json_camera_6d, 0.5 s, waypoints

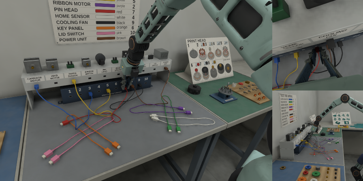R -57 -27 874, -24 60 76, 89 -17 42, 15. Base. Camera 1263, 6 -87 -49
{"arm": {"position": [-0.057, -0.027, 0.874], "rotation": [-0.379, -0.784, 0.491, 0.893, -0.171, 0.417], "gripper": 0.015}, "base": [0.000, 0.000, 0.000]}

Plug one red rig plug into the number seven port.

{"arm": {"position": [-0.055, -0.027, 0.871], "rotation": [-0.382, -0.779, 0.497, 0.893, -0.173, 0.416], "gripper": 0.026}, "base": [0.000, 0.000, 0.000]}
